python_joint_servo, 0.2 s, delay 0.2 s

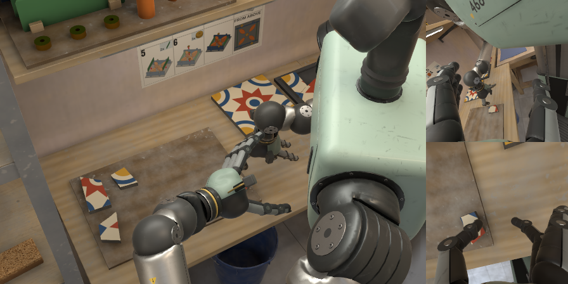R joints -42 34 -13 141 24 -92 162, 233 -312 67, 9 -21 -97, -89 -46 2, 51, tips 0 -35 145, 23 99 132, 0 34 147, -23 103 129. L joints 35 38 -40 135 -71 32 106, 203 -27 371, -63 -74 -25, -53 64 -56, 126, tips 0 76 145, 23 -74 147, 0 -74 147, -23 -74 147. Torso joints 918. Camera 207 641 1190, 10 -66 -74, -99 -16 0
right.servo_j([-0.740, 0.595, -0.233, 2.456, 0.418, -1.614, 2.823])
right.gripper.move(0.051)
right.move_thumb(0.000, -0.035, 0.145)
right.move_index(0.023, 0.099, 0.132)
right.move_middle(0.000, 0.034, 0.147)
right.move_ring(-0.023, 0.103, 0.129)
left.servo_j([0.609, 0.657, -0.703, 2.362, -1.237, 0.562, 1.856])
left.gripper.move(0.126)
left.move_thumb(0.000, 0.076, 0.145)
left.move_index(0.023, -0.074, 0.147)
left.move_middle(0.000, -0.074, 0.147)
left.move_ring(-0.023, -0.074, 0.147)
torso.move(0.918)

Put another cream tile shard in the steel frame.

right.servo_j([-0.562, 0.608, -0.377, 2.401, 0.300, -1.651, 2.857])
right.move_thumb(0.000, -0.034, 0.145)
right.move_index(0.023, 0.103, 0.128)
left.servo_j([0.608, 0.657, -0.703, 2.366, -1.236, 0.560, 1.858])
